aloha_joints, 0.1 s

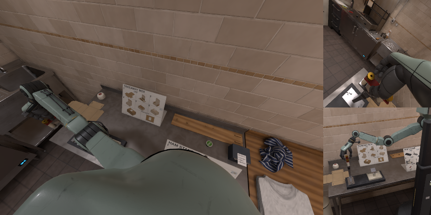R joints -81 59 54 18 -78 -24, 132 805 355, -4 3 -100, -30 95 4, 39, tips 20 26 149, 31 85 150, 8 84 149, -13 49 79. Torso joints 792. Base. Head 24 53. Camera 101 29 913, 55 25 -80, 41 -91 0
[-1.409, 1.027, 0.949, 0.313, -1.359, -0.427, 0.34, 0.020, 0.026, 0.149, 0.031, 0.085, 0.150, 0.008, 0.084, 0.149, -0.013, 0.049, 0.079, 0.792, 0.000, 0.000, 0.000, 0.418, 0.925]

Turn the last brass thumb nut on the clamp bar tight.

[-1.455, 0.944, 1.122, 0.279, -1.425, -0.360, 0.34, 0.020, 0.026, 0.149, 0.031, 0.085, 0.150, 0.008, 0.085, 0.150, -0.013, 0.049, 0.079, 0.791, 0.000, 0.000, 0.001, 0.418, 0.925]
